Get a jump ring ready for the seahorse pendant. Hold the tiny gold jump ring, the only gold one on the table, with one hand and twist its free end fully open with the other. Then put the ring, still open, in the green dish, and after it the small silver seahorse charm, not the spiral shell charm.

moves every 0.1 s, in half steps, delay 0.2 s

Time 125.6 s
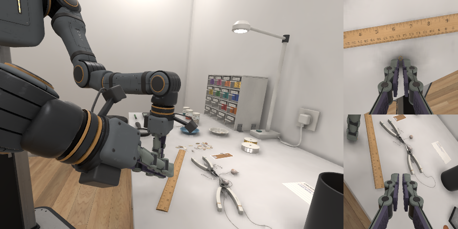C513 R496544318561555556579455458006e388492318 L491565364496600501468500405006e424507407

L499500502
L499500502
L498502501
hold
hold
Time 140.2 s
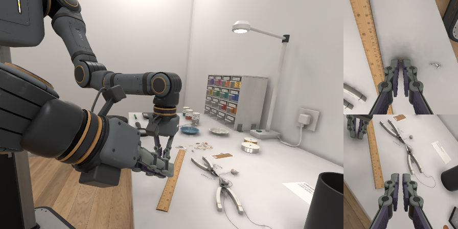C513 R496544319561555556579455458006e388492318 L494565366500600502404500527006e424506407

hold
hold
L498500501500514500500
L498500501500526500500
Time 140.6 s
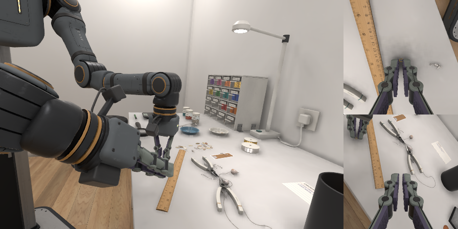C513 R496544319561555556579455458006e388492318 L494565366500600502404500527006e424506407

L498500501500524500500
hold
hold
hold
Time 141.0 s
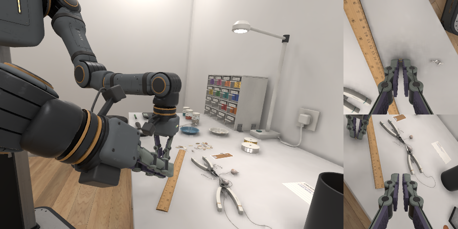C513 R496544319561555556579455458006e388492318 L494566366500600502407500537006e424507408

hold
L498496501500500500508
L498492501500496500500
L498490499500472500500
L496488499500446500500
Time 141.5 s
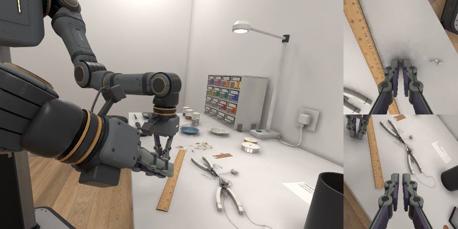C513 R496544319561555556579455458006e388492318 L494566366500600502408500539006e424507408

L494490498500426500500
L494494500500420500500
L492496500500418500500
L492496500500418500500
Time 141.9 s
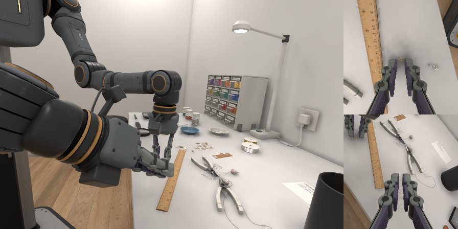C513 R496544319561555556579455458006e388492318 L494564366500600502401500512014e424507407

L492496500500422500500
L492498500500426500500
L494498500502434501500
L494498500502442501500
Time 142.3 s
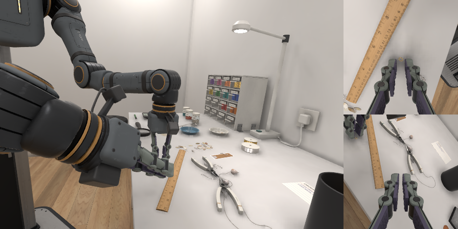C513 R496544319561555556579455458006e388492318 L493564365499600501408500460014e424507408

L494498500502452501500
L494498500500460500500
L496500501500472500500
L496502499500480500500
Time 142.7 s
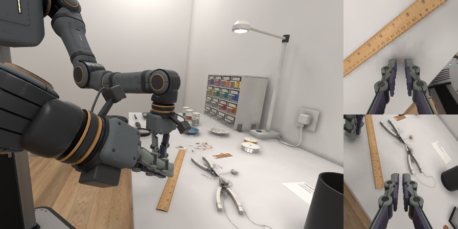C513 R496544319561555556579455458006e388492318 L492564365498600502430500429014e423507407

hold
hold
L498498501
hold
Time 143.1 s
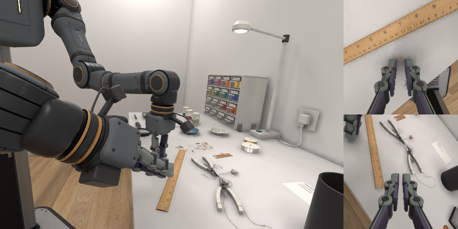C513 R496544319561555556579455458006e388492318 L491564365498600502442500419014e423507407

hold
L499498502500506500500
L499500502500514500500
hold
L498502501
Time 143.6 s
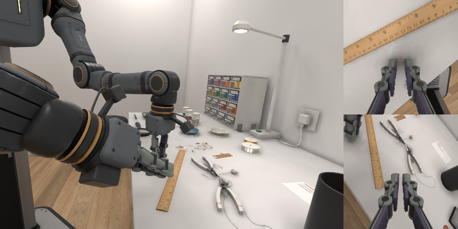C513 R496544319561555556579455458006e388492318 L491564365498600502440500420014e423507407

hold
L498502501
L498502501
L498504501
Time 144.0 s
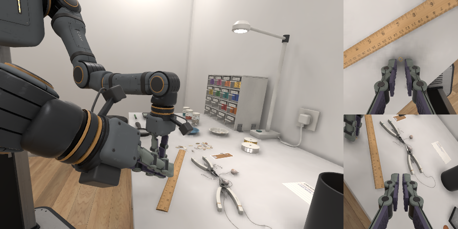C513 R496544319561555556579455458006e388492318 L492565365498600502437500423014e423507407

L498504501
L498508501
L498510501
L498512501
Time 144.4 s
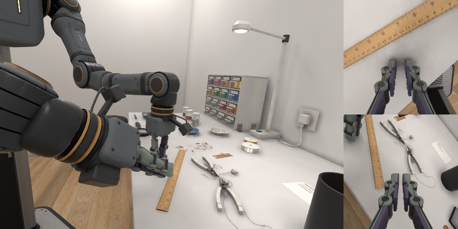C513 R496543319561555556579455458006e388492318 L492565365498600502437500423014e423507407

hold
hold
L498512501500500500493
L498512501500500500493
L498512501499500502493
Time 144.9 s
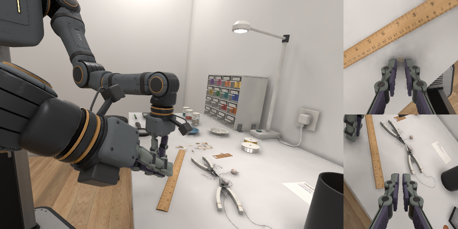C513 R495543319561555556579455458006e388492318 L491565365498600501437500423014e423507407

hold
L498512501501500502491
hold
hold
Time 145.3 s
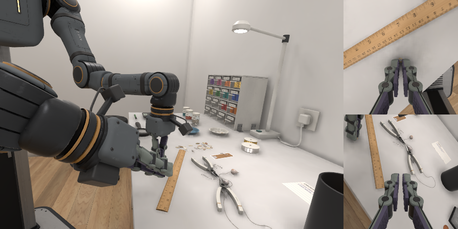C513 R495543319561555556579455458006e388492318 L492566365498600501437500423004e423507408

hold
hold
hold
L498506501500502500510
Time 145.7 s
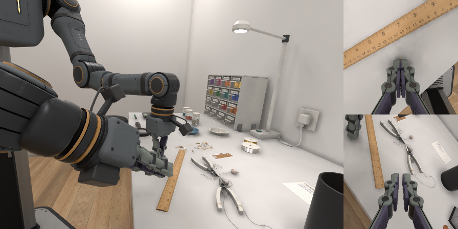C513 R495543319561555556579455458006e388492318 L492566365498600502437500423000e423507407

L498502501
hold
hold
hold
L498502501500500500492
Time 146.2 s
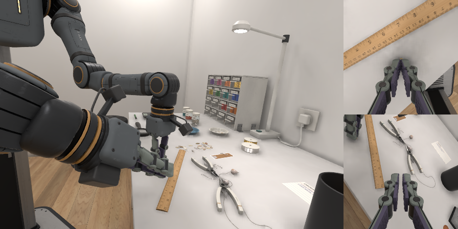C513 R496544318561555556579455458006e388492318 L492566365498600501436500423014e423507408

hold
hold
hold
hold
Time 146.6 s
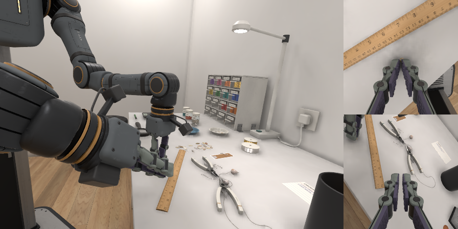C513 R496543319561555556579455458006e388492318 L492566365498600501436500423010e423507408

hold
L498498501
L498494501
L498492499
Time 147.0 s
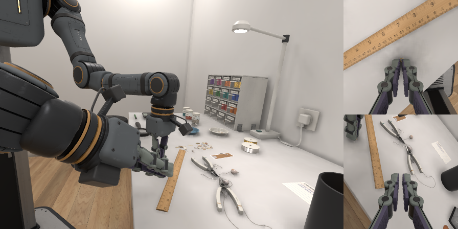C513 R496543319561555556579455458006e388492318 L492566365498600501436500423006e423507408

L498494499
hold
L498500501
L498502501
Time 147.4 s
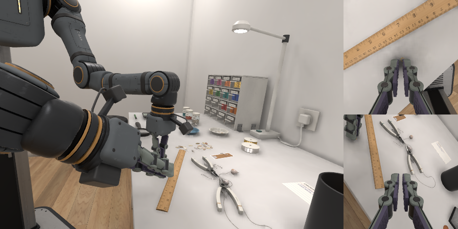C513 R496544319561555556579455458006e388492318 L492565365498600501436500423006e423507408

L498502501
hold
hold
L498496501500500500505
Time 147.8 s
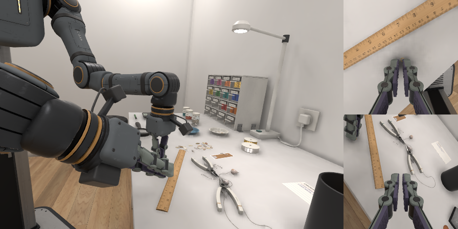C513 R496544319561555556579455458006e388492318 L492565365498600501436500423006e423507408

L498494501
L496492499
hold
L494496498
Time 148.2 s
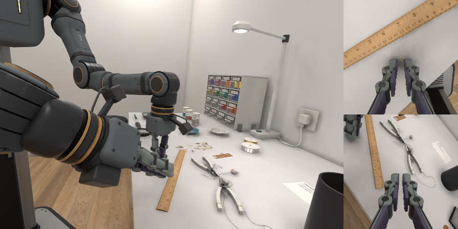C513 R496544319561555556579455458006e388492318 L492565366498600501436500423011e423507408

hold
hold
hold
L499498502502512501497
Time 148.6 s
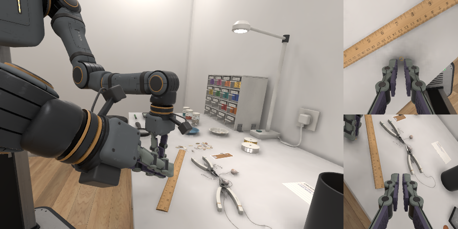C513 R496544319561555556579455458006e388492318 L491565365498600501436500423011e423507408

L499498502501524502500
L499498502501522502500
L499498502500512500500
hold
L498500501
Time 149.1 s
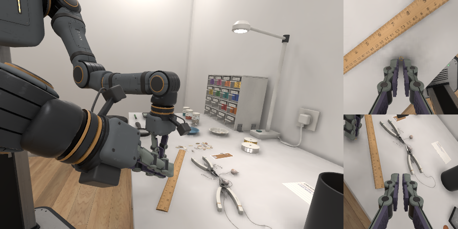C513 R496544319561555556579455458006e388492318 L491565365497600503428500430007e423507407

hold
L498502501
hold
L498500499
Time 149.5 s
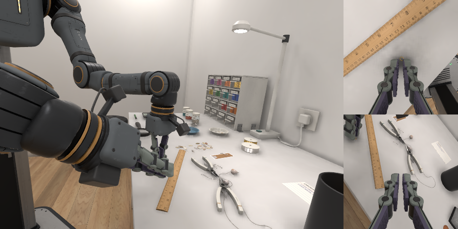C513 R496544319561555556579455458006e388492318 L491565366498600502427500431007e423507407

L498500499
hold
hold
hold
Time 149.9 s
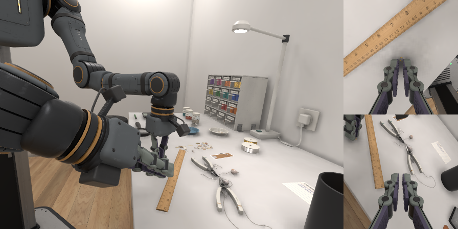C513 R496544319561555556579455458006e388492318 L491565365498600502427500431007e423507407

hold
hold
hold
hold
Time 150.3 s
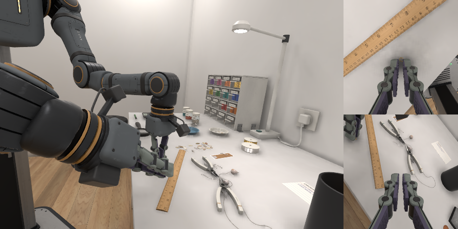C513 R496544319561555556579455458006e388492318 L491565365498600502427500431007e423507407

hold
L498502501
hold
hold
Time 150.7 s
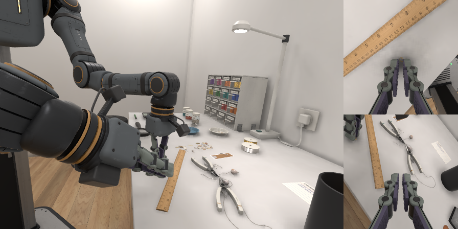C513 R496544319561555556579455458006e388492318 L491565365498600502427500431007e423507407

hold
L498506501
hold
L498508501
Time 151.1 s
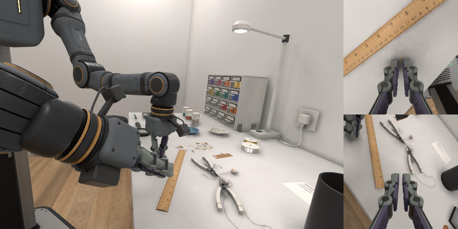C513 R496544319561555556579455458006e388492318 L491566365498600502427500431007e423507407

hold
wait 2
L496508499
hold
L496508499499500502497
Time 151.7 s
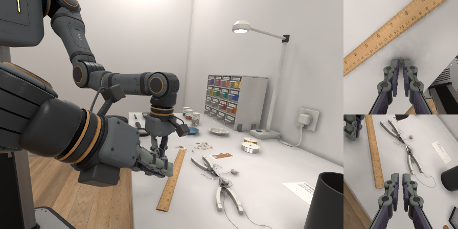C513 R495543319561555556579455458006e388492318 L491566365498600502427500431007e423507407

hold
hold
L498508501502500501500
hold
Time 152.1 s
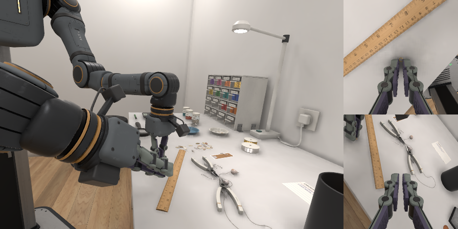C513 R496543319561555556579455458006e388492318 L491566365498600502427500431004e423507407

hold
hold
L498504501500500500505
L498502501
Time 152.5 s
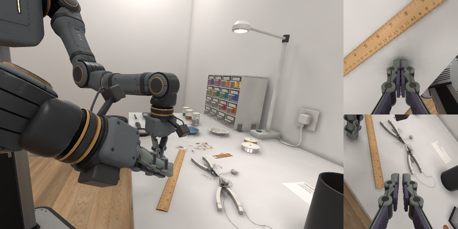C513 R496543318561555556579455458006e388492318 L491566365498600503427500431000e423507407

L496500499
L495500496
L491502493
L490502491499500502497
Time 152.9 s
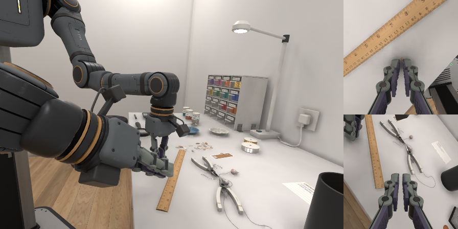C513 R496544319561555556579455458006e388492318 L491566365498600503427500431010e423507407

L487502488
L485502486
L485502486
L487502488
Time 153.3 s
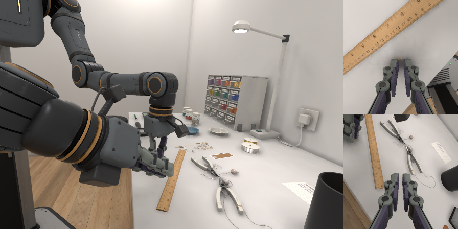C513 R496543319561555556579455458006e388492318 L490566364498600503428500431007e423507406

L490502491
L491502493
hold
hold
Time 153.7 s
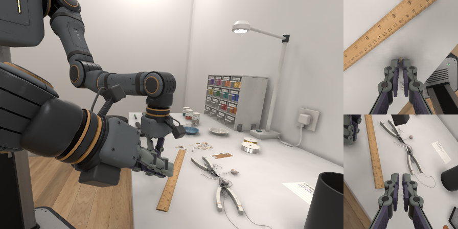C513 R496543319561555556579455458006e388492318 L489565362498600503428500431006e422507405

hold
hold
L496502499500510500500
L496502501500520500500
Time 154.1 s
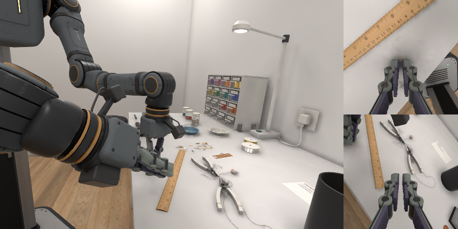C513 R496544319561555556579455458006e388492318 L488565361498600503427500431006e421507405

L494502500500528500500
L492502500500530500500
L490502499499532502500
L490502499499534502500
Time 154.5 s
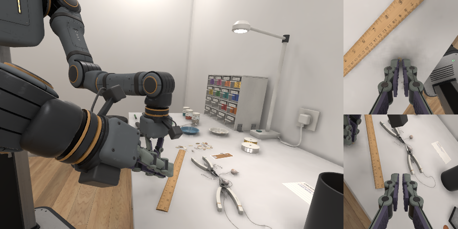C513 R496544319561555556579455458006e388492318 L488565361498600503420501441006e421507405

L490502499500536500500
L490502499500536500500
L489502501500536500500
L489502501499538502500
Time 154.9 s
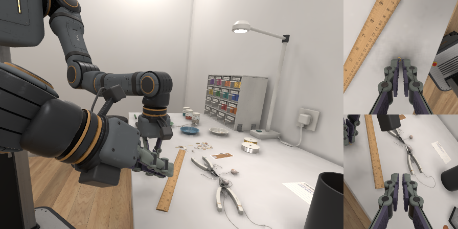C513 R496544319561555556579455458006e388492318 L487565361499600503409500459006e419508404

L489502501500540500500
L489502501500540500500
L489502503502540501500
L489502503502540501500
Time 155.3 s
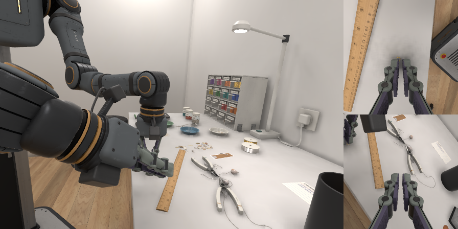C513 R496543319561555556579455458006e388492318 L486565361500600503402500479006e418509404

L487502503502542501500
L487502503499542502500
L489502503499542502500
L489502503500542500500
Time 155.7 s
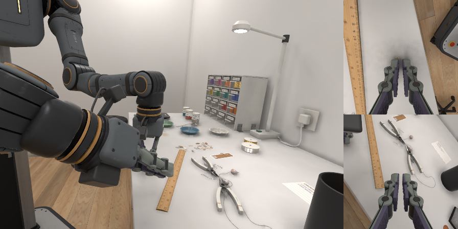C513 R496544319561555556579455458006e388492318 L484565361501600504400501508006e416510405

L489502503500542500500
L489502503500542500500
L491502504500542500500
L491502504502542501500
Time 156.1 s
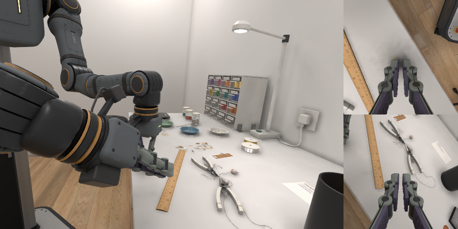C513 R496544319561555556579455458006e388492318 L482565362502600503406501534006e413511405

L491502504502540501500
L489502503502540501500
L489502503500538500500
L489502503500538500500
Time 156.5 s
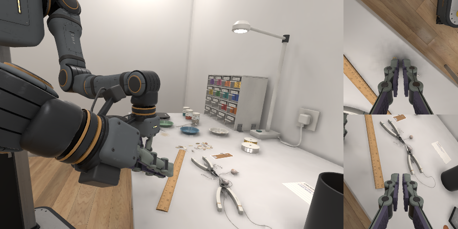C513 R496544319561555556579455458006e388492318 L481565362502600503418500558006e412512405

L491502504499538502500
L491502504499538502500
L491502502500536500500
L491502502500534500500
